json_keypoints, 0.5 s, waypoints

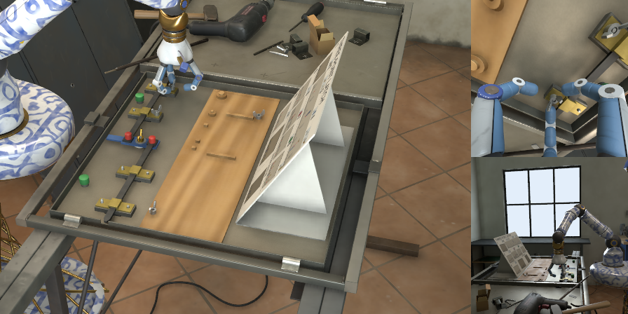R 429 274 927, -1 0 -100, -100 -5 1, 41, tips 0 -28 132, 24 14 133, -24 16 133. Base. Camera 1014 -1362 2024, -20 77 -61, 97 26 1
{"arm": {"points": [430.2, 273.5, 1046.7, 459.7, 275.3, 926.5, 399.0, 272.0, 927.0], "thumb": [0.0, -28.0, 132.5], "index": [24.2, 14.5, 132.5], "middle": [-24.0, 16.0, 132.8]}, "base": [0.0, 0.0, 0.000]}

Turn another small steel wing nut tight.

{"arm": {"points": [404.0, 279.5, 1046.0, 433.6, 281.3, 925.9, 373.5, 278.1, 926.1], "thumb": [0.0, -28.0, 132.1], "index": [23.9, 14.4, 132.4], "middle": [-24.6, 13.6, 132.7]}, "base": [0.1, 0.0, 0.000]}
